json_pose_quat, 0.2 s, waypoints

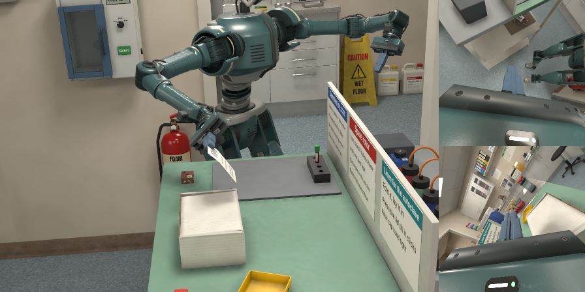R 480 -731 1125, 68 -73 -1, -52 -48 -70, 0. L 481 209 1110, -4 -64 -77, -100 5 1, 0. Base. Camera 1504 -1817 1716, -63 69 -37, 75 65 -7
{"right": {"position": [0.480, -0.731, 1.125], "rotation": [0.014, 0.496, -0.508, 0.704], "gripper": 0.000}, "left": {"position": [0.481, 0.209, 1.110], "rotation": [0.249, 0.650, -0.681, 0.229], "gripper": 0.000}, "base": [0.000, 0.000, 0.000]}

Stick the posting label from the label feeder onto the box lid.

{"right": {"position": [0.475, -0.761, 1.111], "rotation": [0.013, 0.497, -0.508, 0.704]}}
